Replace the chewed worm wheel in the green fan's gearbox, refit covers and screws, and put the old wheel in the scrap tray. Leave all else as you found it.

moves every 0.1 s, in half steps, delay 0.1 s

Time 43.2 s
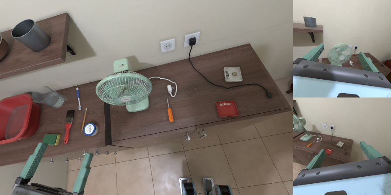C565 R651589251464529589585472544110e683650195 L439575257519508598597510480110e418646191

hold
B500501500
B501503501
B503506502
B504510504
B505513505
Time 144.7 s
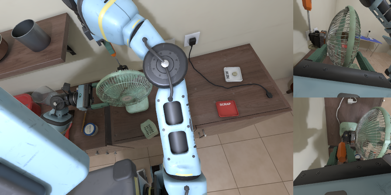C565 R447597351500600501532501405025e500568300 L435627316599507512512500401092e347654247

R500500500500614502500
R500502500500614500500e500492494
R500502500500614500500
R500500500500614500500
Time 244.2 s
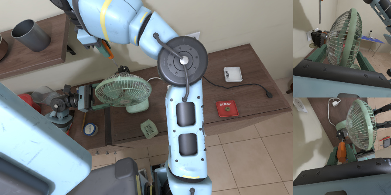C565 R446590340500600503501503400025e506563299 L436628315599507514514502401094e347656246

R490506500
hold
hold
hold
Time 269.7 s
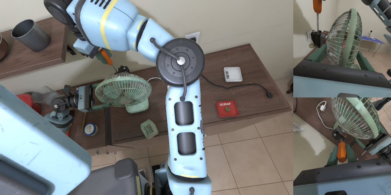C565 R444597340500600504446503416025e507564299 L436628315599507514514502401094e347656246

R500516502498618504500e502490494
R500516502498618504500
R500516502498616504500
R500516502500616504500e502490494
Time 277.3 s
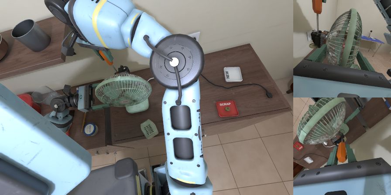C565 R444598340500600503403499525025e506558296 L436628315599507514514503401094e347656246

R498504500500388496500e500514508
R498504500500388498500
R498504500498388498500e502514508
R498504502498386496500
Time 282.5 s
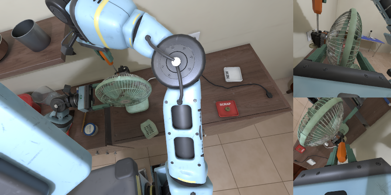C565 R444598340500600503405499532025e507558296 L436628315599507514514503401094e347655246

R500504500498392498500
R498504500500392498500e504514508
R498504500498400498500
R498508500498454500500
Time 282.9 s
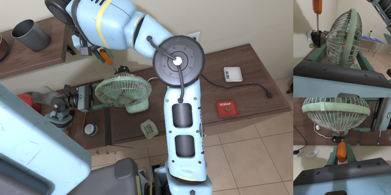C565 R444598340500600503412502453025e507561298 L436627315599507514514502401094e347656246

R500514500500518502500
R500514500500566502500e502492496
R500516502498592502500e500488492
R500516502498604504500e502490494
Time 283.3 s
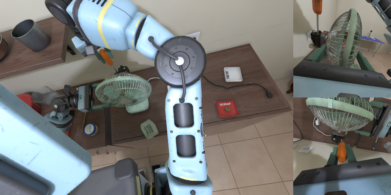C565 R444598340500600504411501455025e507561298 L436627315599507514514503401094e347656246

R500516502498606504500
R500516502498606504500
R500516502498608504500
R500516502498608504500
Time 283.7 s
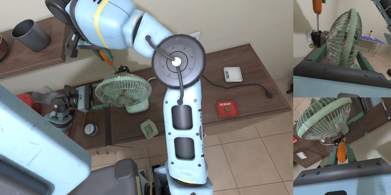C565 R444598340500600504404498529025e507558296 L436628315599507514514503401094e347656246

R500516500498606502500e498488492
R500516500500606502500e498486490
R500516500500602502500e498488490
R500516502498568502500e496494496
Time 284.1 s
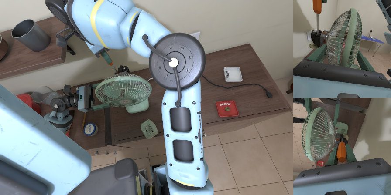C565 R444598340500600504454496589025e506555294 L436628315599507514514503401094e347656246

hold
hold
R500516502498504500500
hold
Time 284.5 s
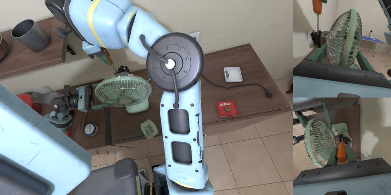C565 R444598340500600504481496598025e506554293 L436627315599507514514503401094e347656246

hold
R500508502
R500498502
R500488502
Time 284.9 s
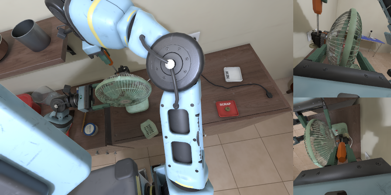C565 R444598340500600503482497598025e505554293 L436628315599507514514502401094e347656246

R500478500500494500500
R502482504500454500500
R506494508500414498500e502512510
R506502512498394496500e500516510
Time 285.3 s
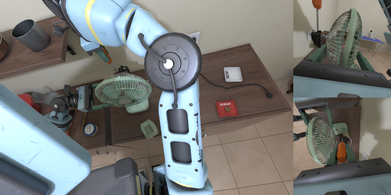C565 R445595340499600503467497595025e505554293 L436628315599507514514503401094e347656246

R506500512500390496500e500514510
R504500512500392496500e500518512
R504500510500392496500e500518512
R504502510498390496500e498518510
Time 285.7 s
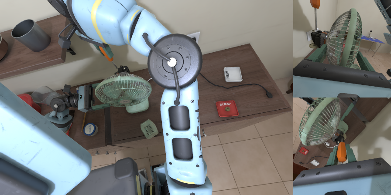C565 R446595343500600503409498541025e505557296 L436627315599507514514502401094e347655246

R506502510498390496500e500516508
R504500510500390496500e498514508
R504498510500390496500e498512506
R506502510498390496500e496514508
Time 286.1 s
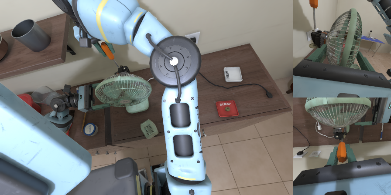C565 R447594345500600503408501460025e505561298 L436628315599507514514502401094e347656246

R504500510498390496500e496514506
R504500508500390496500e500514506
R504502508500390498500e500510506
R504500506500390498500e502506504
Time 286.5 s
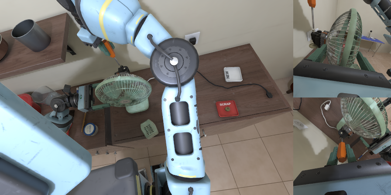C565 R448594347500600503468503405025e504564299 L436628315599507514514502401094e347656246

R504500504500390496500
R502500500500390496500
R500502500498390496500e498510504
R500500500500390496500
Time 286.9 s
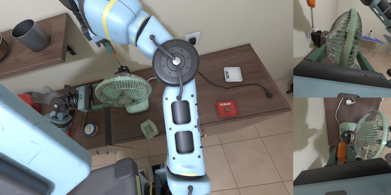C565 R449595348500600503549503413025e505566300 L436628315599507514514502401094e347656246

R500502500500390496500e500504502
R502502500498390496500
R500498500498390498500
R500500502500390498500e500506504
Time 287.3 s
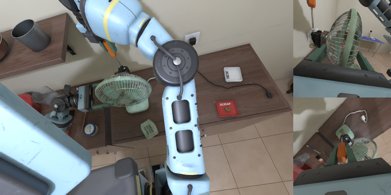C565 R449595348500600503597500478025e505568301 L436628315599507514514502401094e347656246

R500500500500398498500
R502500500500436498500
hold
hold
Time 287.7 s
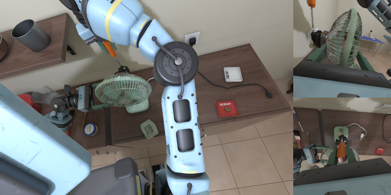C565 R449594348500600503589499545025e505569302 L436628315599507514514502401094e347656246

R500500500500500500500
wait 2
R500504502
R500508502
R500508502
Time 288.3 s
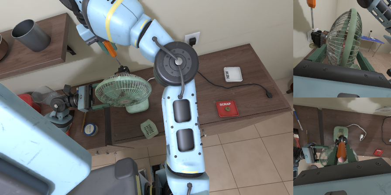C565 R449595348500600503589499546025e505569302 L436628315599507514514502401094e347656246

R502506502
R502506500
R500506500
hold
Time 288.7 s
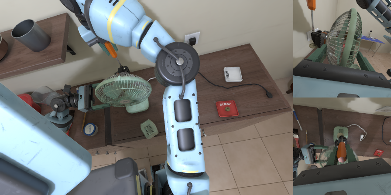C565 R449596348499600503589499546025e505570302 L436628315599507514514502401094e347656246

hold
R500508500500522500500
R500512498500550502500e508494498
R500512498498580502500e506488494
R498512498498606502500e502490494
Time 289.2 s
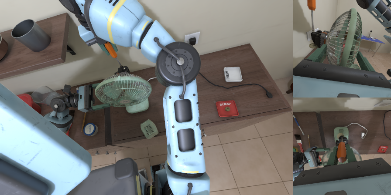C565 R449596348499600504596499529025e506569302 L436628315599507514514502401094e347656246

R498512500498616502500e496494498
R498512500496618504500e498496498
R500512500496618504500e500498498
R500512500498618504500e498496500
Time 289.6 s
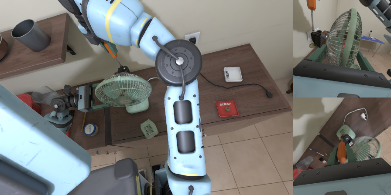C565 R449596348499600504580503440025e506566300 L436628315599507514514502401094e347656246

R498512500498620504500e498494498
R498512500498620504500e500494496
R500512500498620504500e498494498
R500512500496618504500e498496498
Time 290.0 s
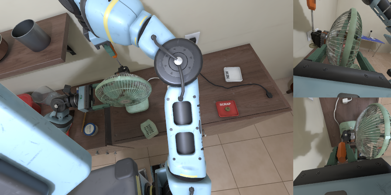C565 R449596348499600505514505401025e506564299 L436628315599507514514502401094e347656246

R500512502496618504500e496492496
R500512500498620504500e498490496
R500512500498620504500e498494498
R500512500498618504500e500494496
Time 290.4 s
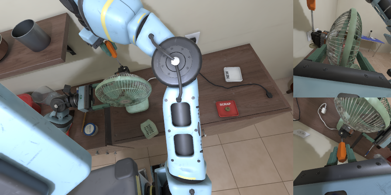C565 R449596348499600504431503427025e506562298 L436628315599507514514503401094e347656246

R500512500498618504500e496490496
R500512500498620504500e498492496
R500512500498620504500e496492496
R502512500498620504500e496488494
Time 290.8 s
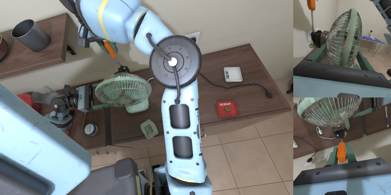C565 R449596348499600504400499508025e506559297 L436628315599507514514502401094e347656246

R502512500498620504500e498490494
R500512500498618502500e494490492
R500512500498618502500e492488492
R502512500498612502500e494490492
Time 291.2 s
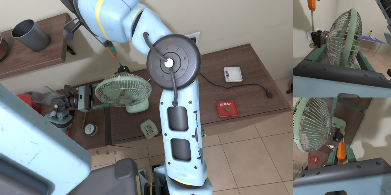C565 R449597348499600504444496583025e505556295 L436628315599507514514502401094e347656246

R502512500498570502500
R500512500498526500500
hold
hold
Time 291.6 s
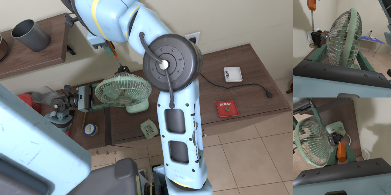C565 R449597348499600504494496600025e504554293 L436628315599507514514502401094e347656246

R500508502498476498500
R498504506498448496500
R498504506498422496500
R498504504500400496500e500510508
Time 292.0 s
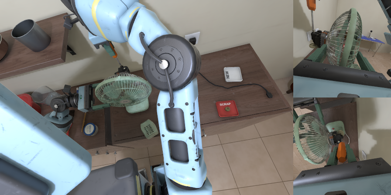C565 R449597348500600503476497597025e504556294 L436628315599507514514502401094e347656246

R500504504500390498500
R500504502500388498500
R498504502500388498500e504512508
R498504502500388496500
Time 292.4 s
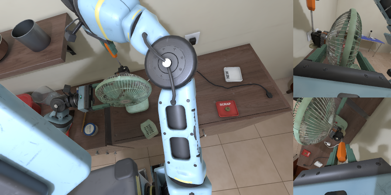C565 R449597348500600503414498551025e504559296 L436627315599507514514503401094e347655246

R498504502500388496500
R498504502500388498500e502512508
R498504502500388498500
R498504502500388498500e502510506
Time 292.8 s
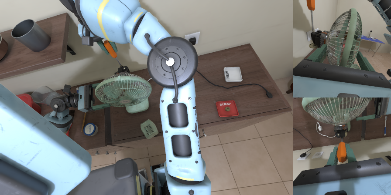C565 R449597348500600503405501468025e504561298 L436628315599507514514502401094e347656246

R498504502500388498500
R498504502500388498500
R498504502500388498500e502508506
R498504502500390498500
